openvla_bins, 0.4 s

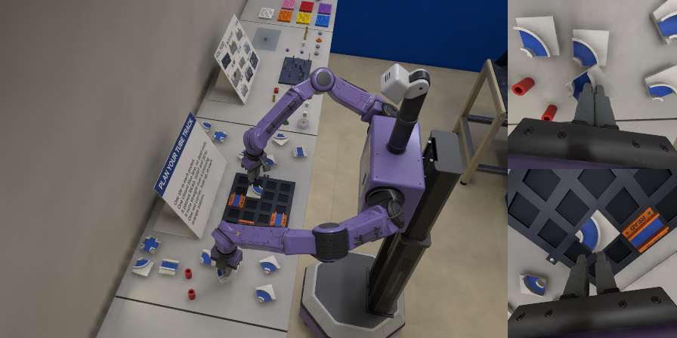R -2 33 1819, -4 69 72, -74 47 -48, 16. L -93 347 1521, -4 69 72, 90 33 -27, 6. Base. Camera 1425, 3 -69 -73

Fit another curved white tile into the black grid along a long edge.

120 88 161 131 91 88 42 178 83 162 127 154 154 0 128 128 128
